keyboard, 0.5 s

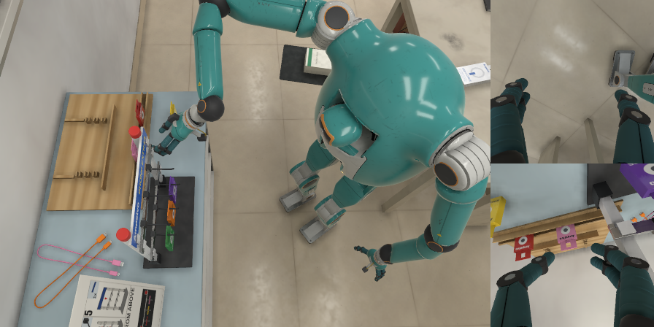R -236 969 498, -70 71 -3, -9 -14 -99, 55, tips 0 -36 146, 12 36 147, -12 36 147. L 572 1565 213, 0 100 0, -55 0 84, 126, tips 0 75 145, 12 -74 147, -12 -74 147. Base. Camera 1916, 2 92 40, 100 -3 0

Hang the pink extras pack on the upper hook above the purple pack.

R> a74 f32 w12
